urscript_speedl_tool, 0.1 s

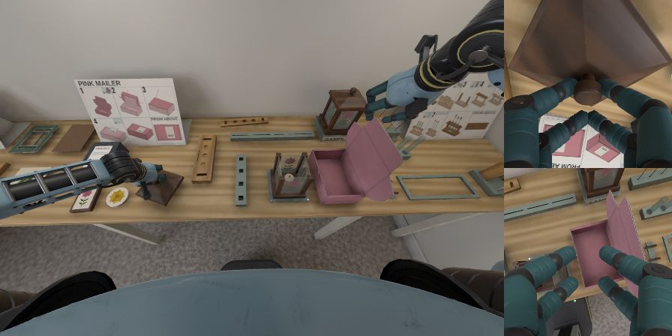R 317 271 345, 10 88 46, 98 0 -21, 22, tips 19 -19 131, 19 19 131, -19 19 131, -19 -19 131. L -381 569 328, -16 91 39, -93 0 -38, 16, tips 18 16 130, 19 -17 130, -19 -5 127, -19 6 127. Base. Head -2 57. Camera 1483, 0 84 54, 100 0 0

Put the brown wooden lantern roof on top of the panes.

speedl(in_tool([-0.002, -0.001, -0.003, 0.00, 0.00, 0.00]), a=5) # right
rq_move(206) # right
set_thumb([0.000, 0.000, 0.000]) # right
set_index([0.000, 0.000, 0.000]) # right
set_middle([0.000, 0.000, 0.000]) # right
set_ring([0.000, 0.000, 0.000]) # right
speedl(in_tool([-0.088, -0.003, -0.196, 0.00, 0.00, 0.00]), a=5) # left
rq_move(251) # left
set_thumb([0.000, 0.000, 0.000]) # left
set_index([0.000, 0.014, -0.005]) # left
set_middle([0.000, 0.012, -0.007]) # left
set_ring([0.000, -0.012, -0.007]) # left
set_base([0.000, 0.000, 0.00])
set_head([0.00, 0.00])
